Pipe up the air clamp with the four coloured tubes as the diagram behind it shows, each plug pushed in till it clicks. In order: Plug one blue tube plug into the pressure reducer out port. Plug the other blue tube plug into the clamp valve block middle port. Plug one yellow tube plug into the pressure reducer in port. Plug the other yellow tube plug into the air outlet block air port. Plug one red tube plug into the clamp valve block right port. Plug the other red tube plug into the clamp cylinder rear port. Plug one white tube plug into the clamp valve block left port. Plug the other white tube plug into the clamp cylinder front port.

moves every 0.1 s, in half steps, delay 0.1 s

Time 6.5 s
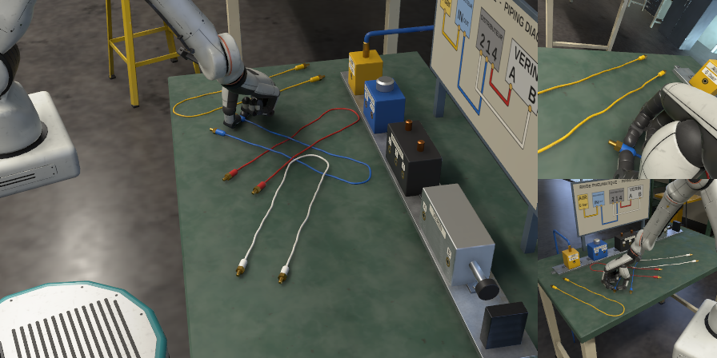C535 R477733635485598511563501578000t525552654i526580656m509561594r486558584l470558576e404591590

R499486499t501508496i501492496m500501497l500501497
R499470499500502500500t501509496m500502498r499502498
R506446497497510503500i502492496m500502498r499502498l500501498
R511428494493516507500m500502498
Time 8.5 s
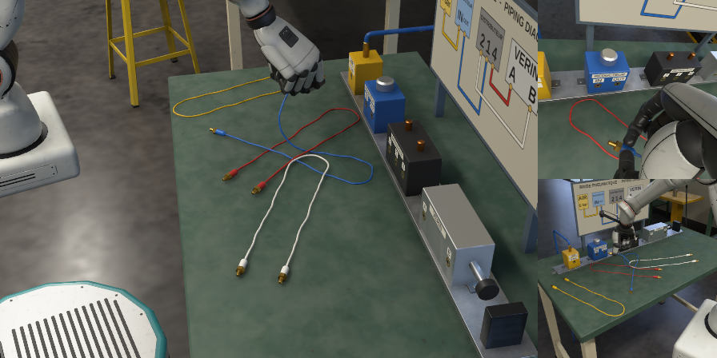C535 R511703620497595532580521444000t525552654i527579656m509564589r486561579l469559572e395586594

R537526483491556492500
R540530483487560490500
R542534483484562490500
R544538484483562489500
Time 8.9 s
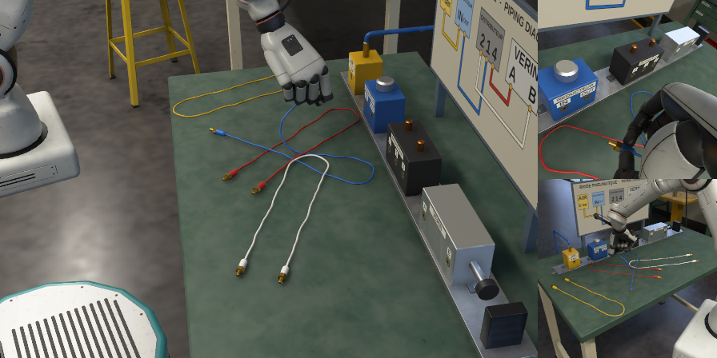C535 R521709615515596523549513414000t525552654i527579656m509564589r486561579l469559572e405593600

R541536487483556492500
R535534490483548494500
R527526493487536496500t502509496i500492496
R517518494491524497500
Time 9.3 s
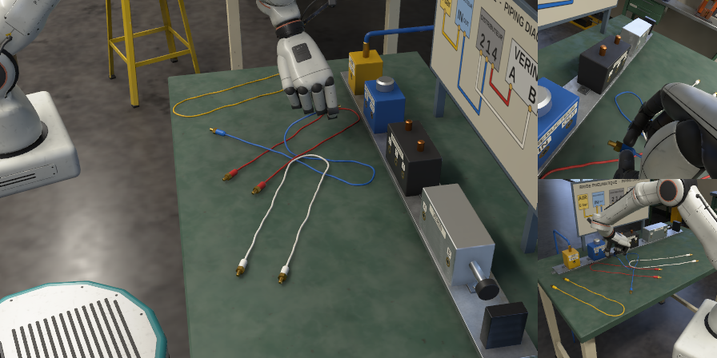C535 R530716612525597506516502401000t525552654i527579656m509564589r486561579l469559572e417607608

R507506496494512497500
hold
R499500499
R499500499500500500500
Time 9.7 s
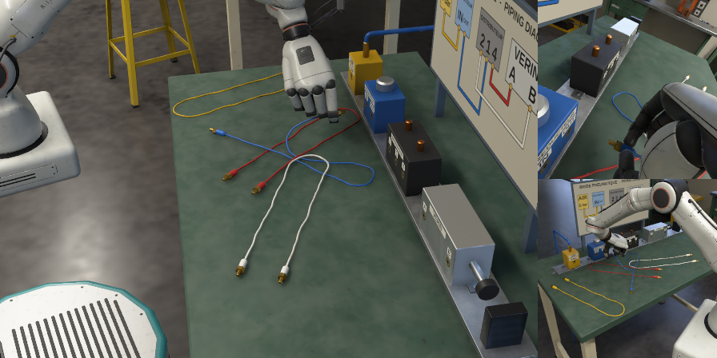C535 R531717612526597502511499401000t525552654i526579656m509564589r486561579l469559572e419610609

hold
R507502501500500503500
R518506504500500506500
R538512507500500508500
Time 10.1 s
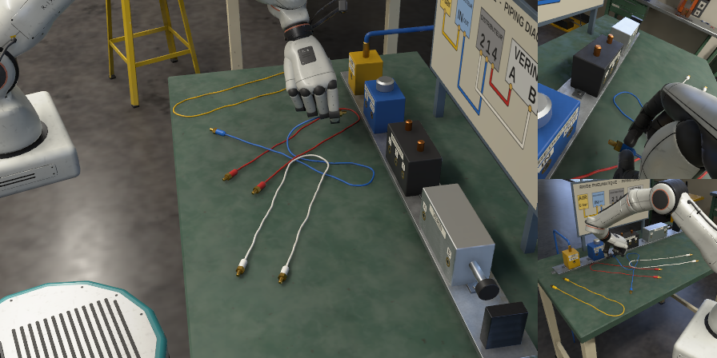C535 R533718612524597502510499401000t525552654i526579656m509564589r486561579l469559572e421613610

R557516508500498511500
R555514507500498508500
R540506505
R521500504500500500500
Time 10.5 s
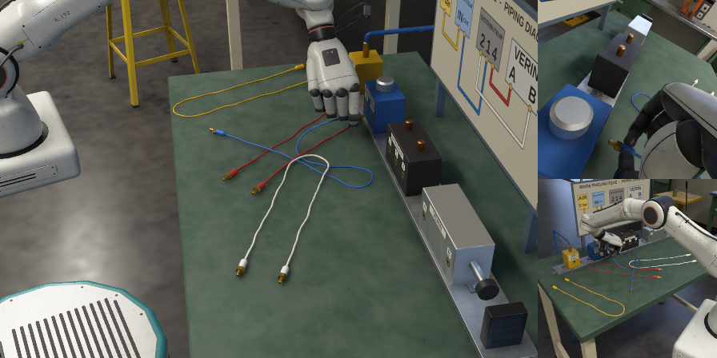C535 R543721614517598501511500401000t525552654i526579656m509564589r486561579l469559572e430628611

hold
hold
R499496499500498497500
hold
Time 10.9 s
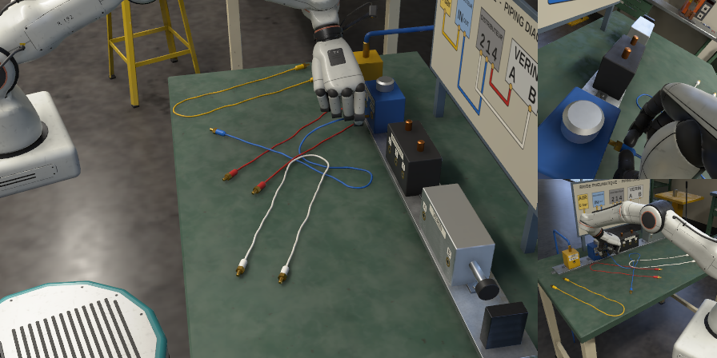C535 R544721614517598501511499401000t525552654i526579656m509564589r486561579l469559572e431630612

hold
hold
R500496500
R504496501
R507496501
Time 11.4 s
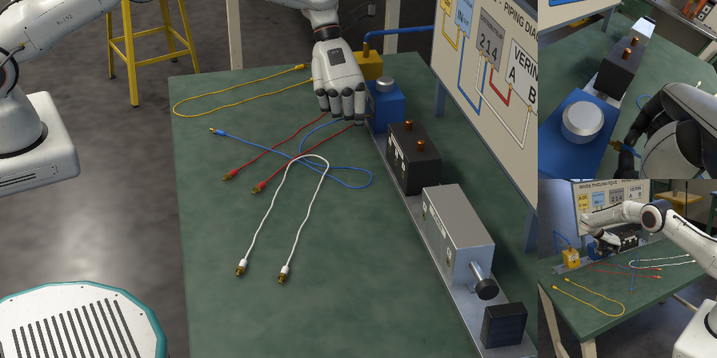C535 R545721614518598501511499401000t525552654i526579656m509564589r486561579l469559572e431630612

R510498501
R510498501
R510500501501500499500
R508498500
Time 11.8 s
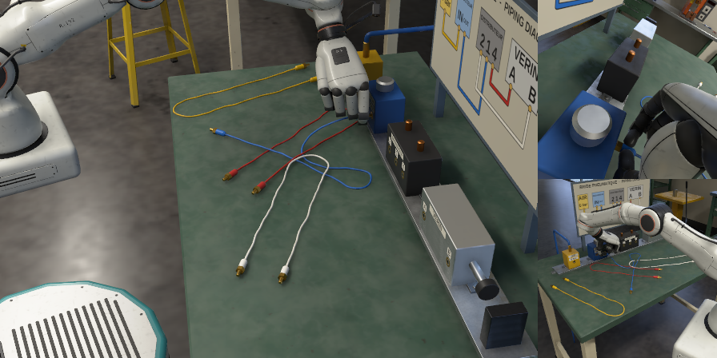C535 R547721615518598501511499401000t525552654i526579656m509564589r486561579l469559572e432633612

hold
R503498500
hold
hold
Rt503511496i502490496
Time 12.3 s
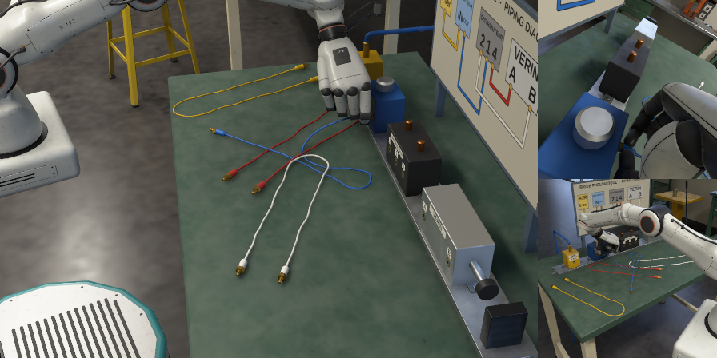C535 R547721615518598502511500401000t524553653i526579656m509564589r486561579l469559572e432634612

Rt504514494i503487493
R503496500i503486493
R507496501499500501500t503514493i502485492
R510496501
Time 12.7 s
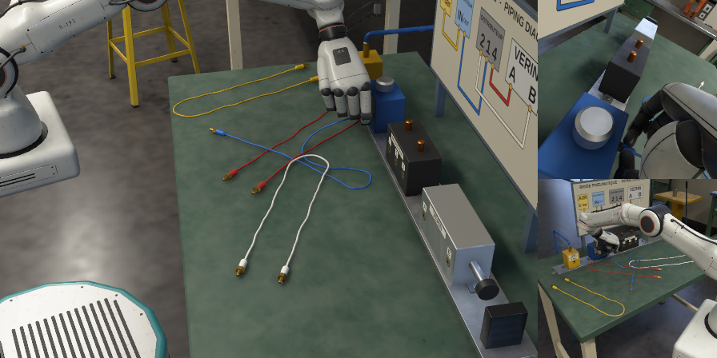C535 R548721615518598502511500401000t524554654i527579656m509564589r486561579l469559572e433636612

R511496503500502500500
R514496503
R516498504
R513498501
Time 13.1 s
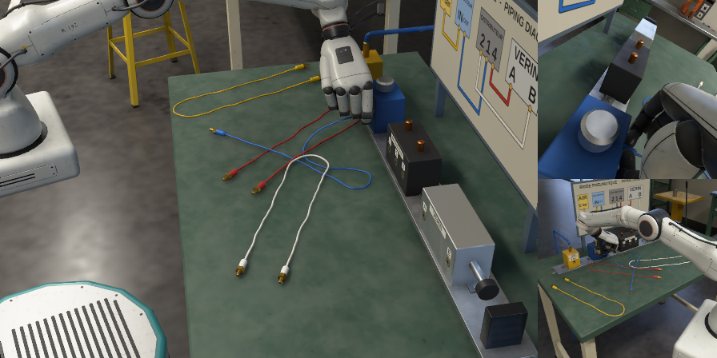C535 R549721615518598501509499400000t523554653i526579656m509564589r486561579l469559572e434640613

R513496501
R510498501
Rt505513494
hold
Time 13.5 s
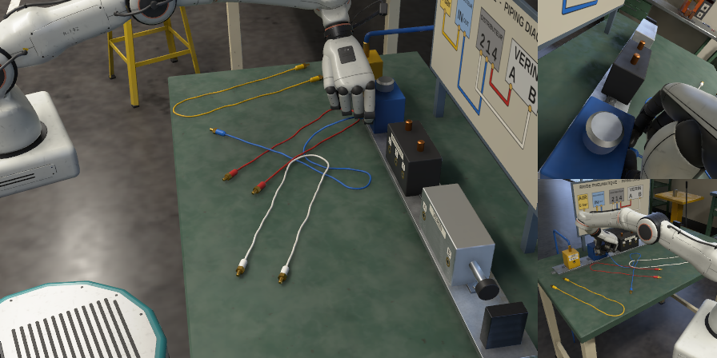C535 R550721615518598501509500400000t521554653i526579656m509564589r486561579l469559572e434642613

hold
R503498500
R497498497500496500500
R491498497499494501500
R489500497
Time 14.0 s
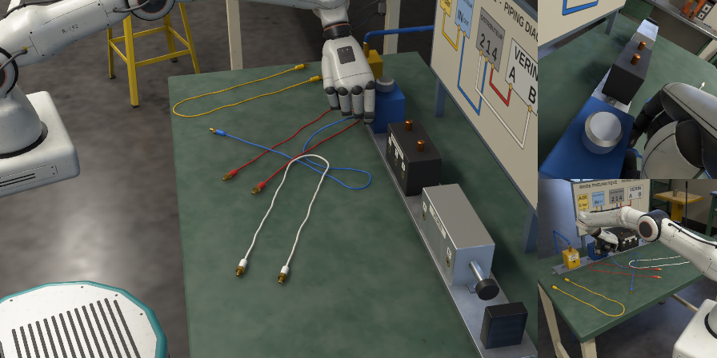C535 R550720615518598501511499401000t522554654i526579656m509564589r486561579l469559572e433638612

R489500497
R491500497501500501500t503513494i503487493
Rt502514493i503486492
hold
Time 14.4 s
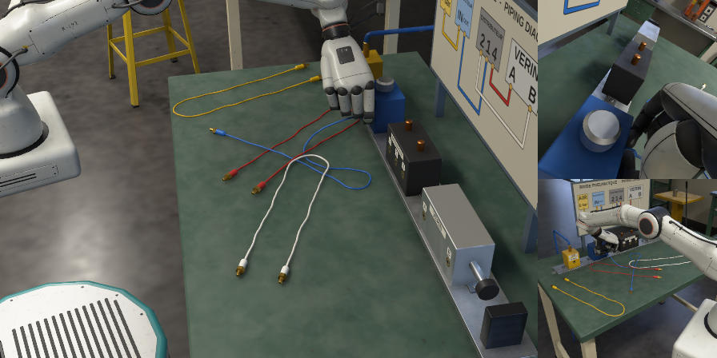C535 R549721615518598502512499401000t524553654i527579656m509564589r486561579l469559572e433636612

R493500499
Rt501508496i501492496
R494500500t500501500i500499500
Rt500499500i500501500
R496500499t500499500i500502500
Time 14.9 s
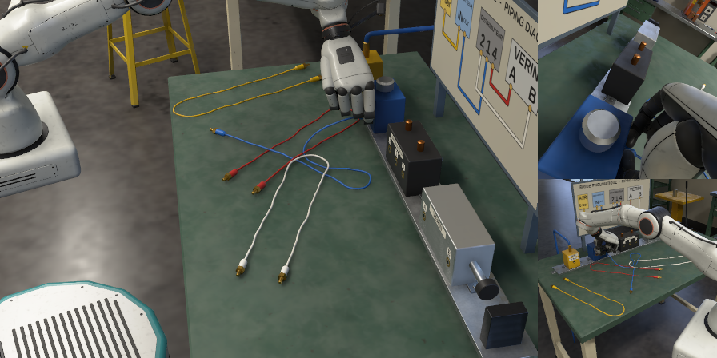C535 R549720615518598501512499401000t524552654i527579657m509564589r486561579l469559572e433637612

Rt500498500i500502500
Rt500497500i500502500
R493494499t500493501i499507500m500499505r500499502l500499502
R487482499t501494500m500499508r500500506l501497508
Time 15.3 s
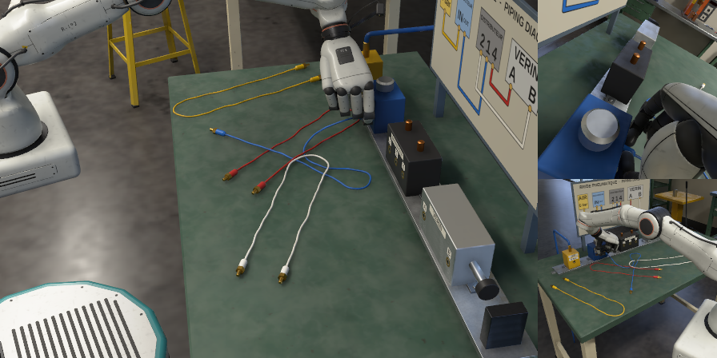C535 R549721615517598502512499401002t524549654i527582657m509564589r486561579l469559572e433636612

R473466496500498500500t501497500i499504500m500499508r500498506l501498505
R452454492m500500508r500495506l502497505
R436452488503492500500t500501500m500499508r500497506l501498504
R436468490511480503500m500500503r500499507
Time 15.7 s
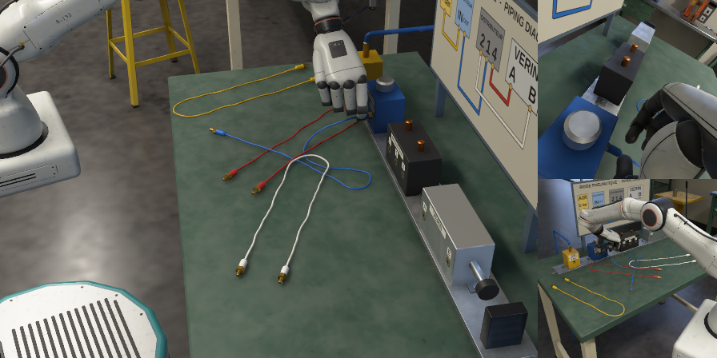C535 R542714614518598502513500401009t525545655i525588657m509563600r486557588l470555579e425618610

R441484489517468506500m500500503l500500503
R445492490518460507500
R445494493520450508500l500501502
R443496495520442508500m500500501
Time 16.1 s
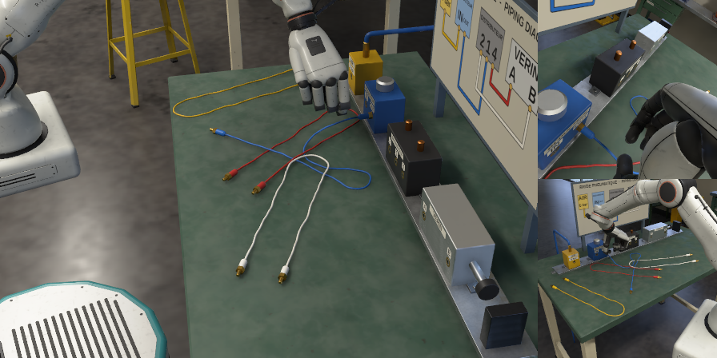C535 R529711613512598518539512409008t525546655i525588657m509562604r486557593l470555583e412599601

R443496495516438507500
R445496499511436506500
R446496500507438504500
R448496502503440503500
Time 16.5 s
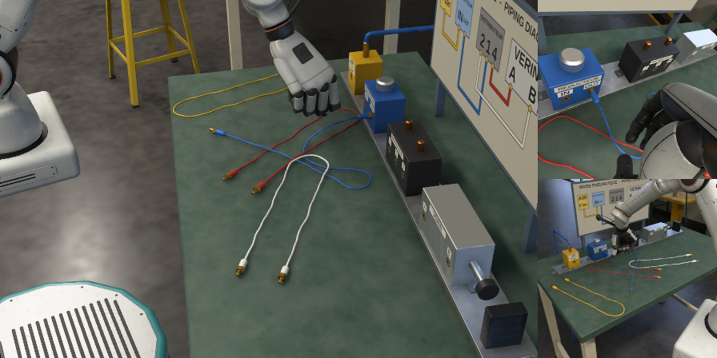C535 R516711614495596528575522438008t525546655i525588657m509562605r486557594l469555584e402590594

R451496502503444503500
R455496503504448501500
R456496502503448500500
R458496503503450500500
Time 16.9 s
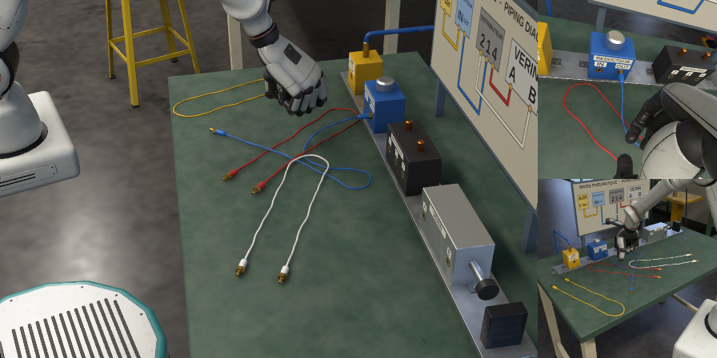C535 R505710614483596524593523473008t525546655i525588657m509562605r486557594l469556584e396586590

R456496504503450500500
R456498504503450500500
R453500504503448500500
R453502504504448499500
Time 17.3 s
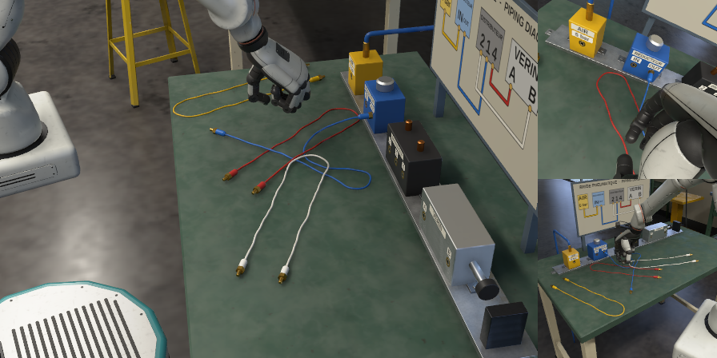C535 R495710614476596515597523509008t525546655i525588657m509562605r486557594l469556584e393584588

R452506506506448497500
R451508505507448493500
R448512505508446491500
R449518503511446491500
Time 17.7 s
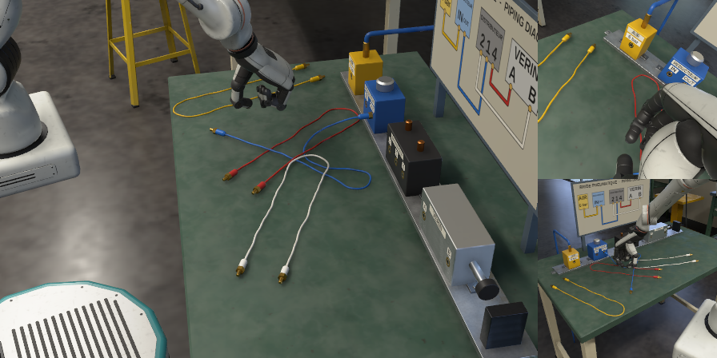C535 R484712615476597507587518546008t525546655i525588657m509562605r486557594l469556584e390583586

R452522503513448490500
R455526503516452490500
R458526503517456489500
R467522502514466491500
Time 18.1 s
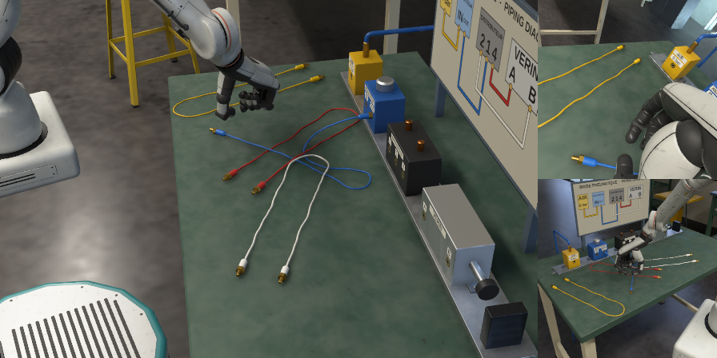C535 R474718615481598507564507576008t525546655i525588657m509562605r486557594l469556584e393584583

R480512500510478496500
R489506500
R497502500504496501500
hold
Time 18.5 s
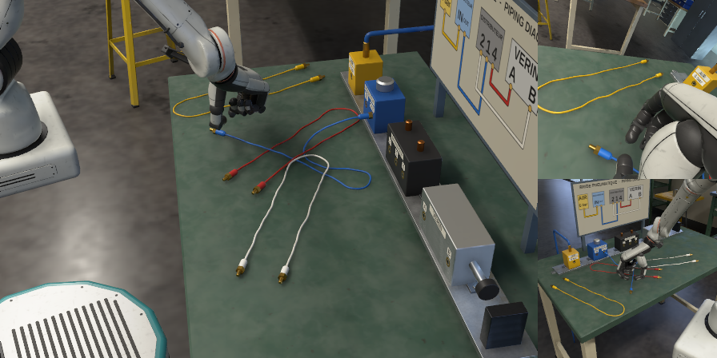C535 R470720615484598510553501585008t525546655i525588657m509562605r486557594l469556584e395585582

hold
R493508504
R484520510500502500500
R477538517
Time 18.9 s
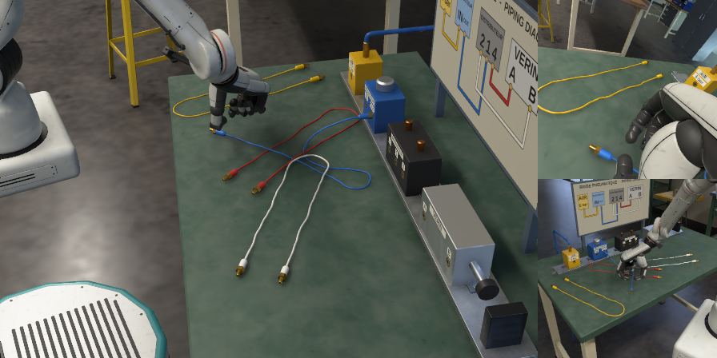C535 R470722616483598510552500585008t525546655i525588657m509562605r486557594l469556584e396586582

R476548519499500499500
R483546511499500499500
R492532506
R497514500
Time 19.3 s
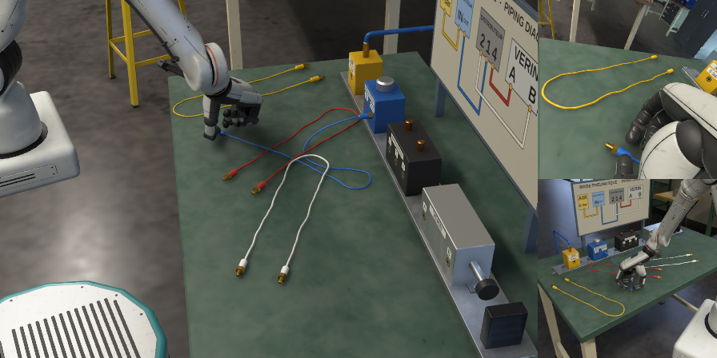C535 R466732619483598510553501585008t525546655i525588657m509562605r486557594l469556584e400588583

hold
hold
Ri499500500
Rt500502500i500497500
Rt499504500i500495500
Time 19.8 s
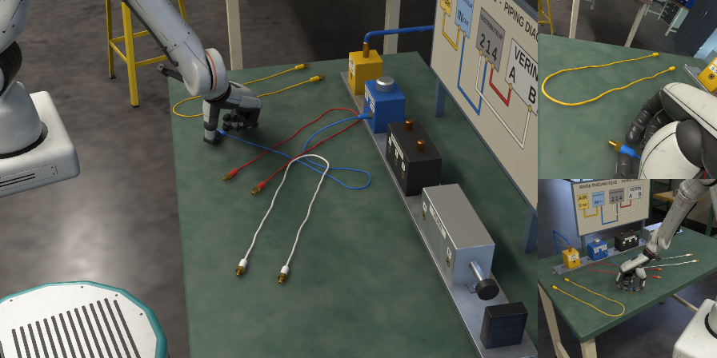C535 R466733619483598510553500585007t525546654i525587657m509562605r486557594l469556584e401588583

R497500500t500504500
Rt500503500i501495500
Rt500503500i500495500
Ri500495500
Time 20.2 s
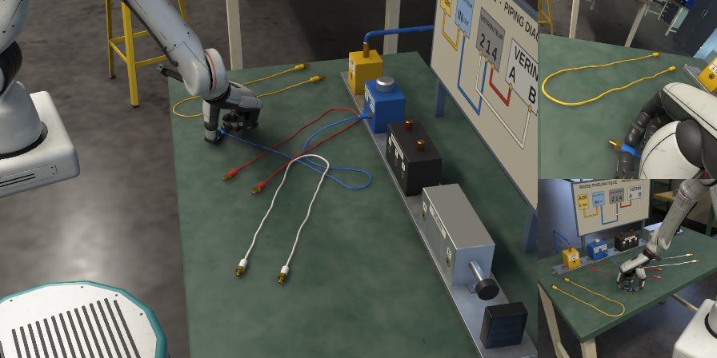C535 R466733619484598510553500585000t524550654i526582657m509562605r486557594l469556584e400588583

R499502499t500499500i500499500
Rt501501499i501498498m500500498r500500498l501500499
R499502499t501504498i501496497m500499495r500500496l501501496
R499500499r500500496
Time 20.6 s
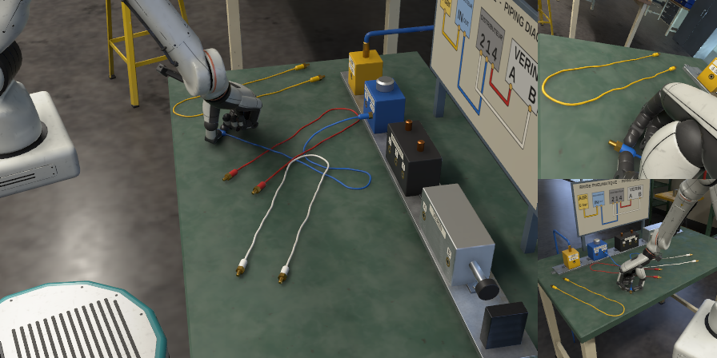C535 R466733619484598510553500585000t525551654i526580656m509562604r486557592l470556583e401588583

Rt500505498i500495498m500500495r500500496l501501496
Rm500500495r500500496l501501497
Rm500500496r500501496l501501497
Ri501495498m500500496r500501496l500501497
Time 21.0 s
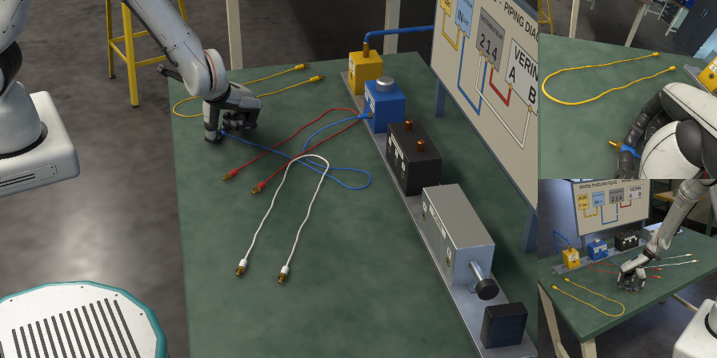C535 R466733619483598510553500585000t524551654i526579656m509562597r486557587l470557578e401588583

Rt501505498m500500496r500501496l500501497
R499496499t501506498i501494498m500500496r499501496l500501497
R500486500t501509497i501492496m500501497r499501497l500501497
R500472500499502501500m500501498r499501497
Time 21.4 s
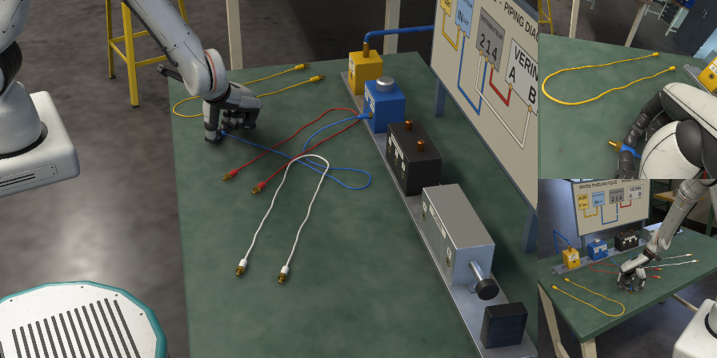C535 R466732619483598510553500585000t525551654i526579656m510562592r486559582l470559574e400588583

R504446496497506503500t501510496i502491496m500502498r500502498
R510420493496510504500l500500499
R520400486492518506500r500502499
R527390481489526509500
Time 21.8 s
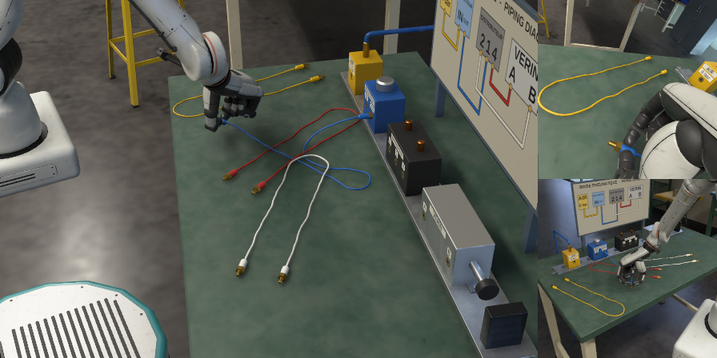C535 R467719618482598509558504581000t524552654i527579657m510564589r486560580l469559572e389582583

R532386479489528511500
R534388477490530513500
R542390471489538514500
R548398463492544514500
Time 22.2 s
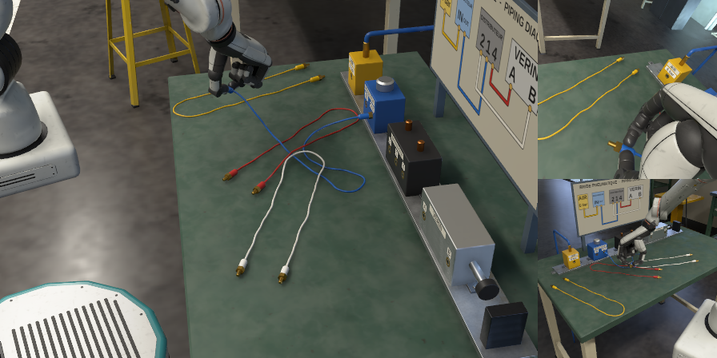C535 R474695613476597506575514565000t524552654i527579657m510564589r486561579l469559572e377578584

R558418456493552513500
R562442449496560510500
R565466446499564507500
R565488446499562504500
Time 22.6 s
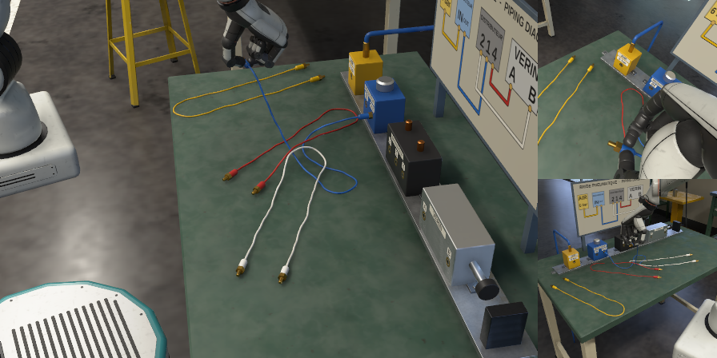C535 R487679603472595514593523529000t524552654i527579657m510564589r486561579l469559572e378578583

R562504446499562501500
R561512447499564499500
R561520447497564497500
R559524449496564496500
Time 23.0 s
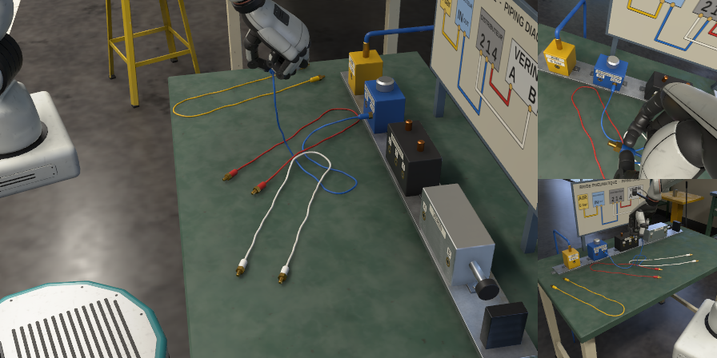C535 R501681593480594527596525484000t524552654i527579657m510564589r486561579l469559572e384580582

R556530452496560493500
R553534454494558492500
R551542457494556492500
R546546462491552492500
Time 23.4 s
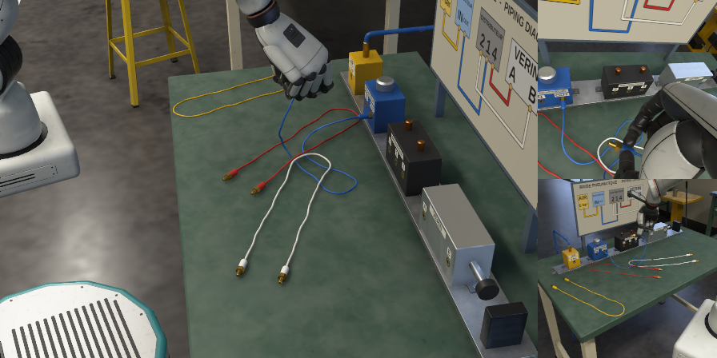C535 R514687583497595531580521444000t524552654i527579657m510564589r486561579l469559572e391583582

R544550462489550492500
R544556464487550490500
R546564464486552489500
R551572463484556490500
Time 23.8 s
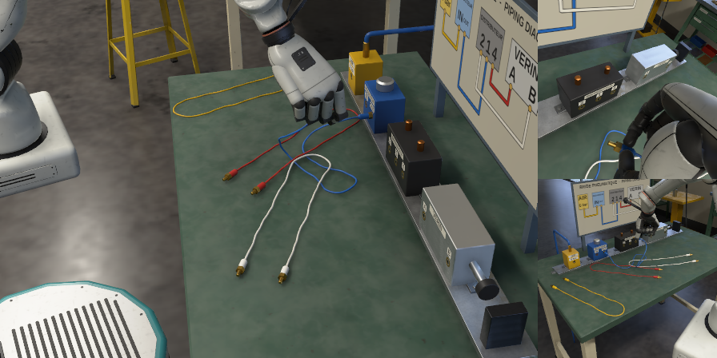C535 R525699574513596524554513417000t524552654i527579657m510564589r486561579l469559572e403590584

R552572464483554492500
R546568467482550493500
R535552476486538494500
R523534483490526496500
